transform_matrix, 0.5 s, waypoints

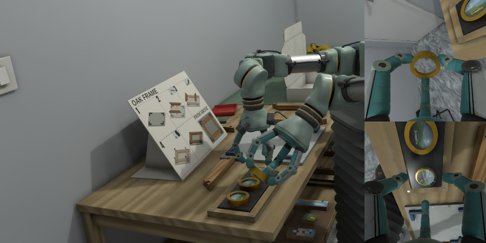R 506 40 66, 0 0 -100, 35 -94 0, 73, tips 0 -45 147, 39 22 146, -38 22 147. L 563 309 138, 75 14 -65, -31 -79 -53, 52, tips 0 34 146, 30 -17 146, -29 -16 146. Base. Camera 801 1250 571, -7 -96 -29, -98 11 -14
right matrix: 0.938 0.346 0.000 0.506 0.346 -0.938 0.000 0.040 0.000 0.000 -1.000 0.066; gripper: 0.073; thumb: 0.000 -0.045 0.147; index: 0.039 0.022 0.146; middle: -0.038 0.022 0.147
left matrix: 0.584 -0.308 0.751 0.563 -0.595 -0.792 0.138 0.309 0.553 -0.527 -0.646 0.138; gripper: 0.052; thumb: 0.000 0.034 0.146; index: 0.030 -0.017 0.146; middle: -0.029 -0.016 0.146
base: 0.000 0.000 0.000

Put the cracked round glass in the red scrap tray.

right matrix: 0.938 0.345 0.000 0.509 0.345 -0.938 0.000 0.041 0.000 0.000 -1.000 0.031; gripper: 0.054; thumb: 0.000 -0.035 0.147; index: 0.031 0.017 0.147; middle: -0.029 0.016 0.147
left matrix: 0.584 -0.308 0.751 0.563 -0.595 -0.792 0.138 0.309 0.553 -0.527 -0.645 0.139; gripper: 0.037; thumb: 0.000 0.013 0.138; index: 0.004 0.000 0.133; middle: -0.002 -0.002 0.134
